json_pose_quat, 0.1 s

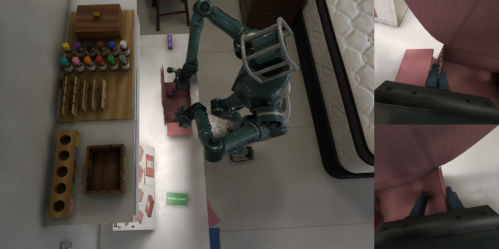R 467 -95 51, 42 2 -91, -1 -100 -3, 47. L 483 111 29, 64 0 -76, 0 -100 0, 2. Base. Camera 459 689 1514, -3 -35 -93, -100 6 1
{"right": {"position": [0.467, -0.095, 0.051], "rotation": [0.012, -0.977, 0.009, -0.214], "gripper": 0.047}, "left": {"position": [0.483, 0.111, 0.029], "rotation": [0.000, -0.939, -0.001, -0.343], "gripper": 0.002}, "base": [0.000, 0.000, 0.000]}

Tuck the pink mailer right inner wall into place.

{"right": {"position": [0.468, -0.100, 0.042], "rotation": [-0.064, -0.970, -0.007, -0.235], "gripper": 0.043}, "left": {"position": [0.484, 0.110, 0.025], "rotation": [-0.001, -0.936, 0.002, -0.352], "gripper": 0.003}}
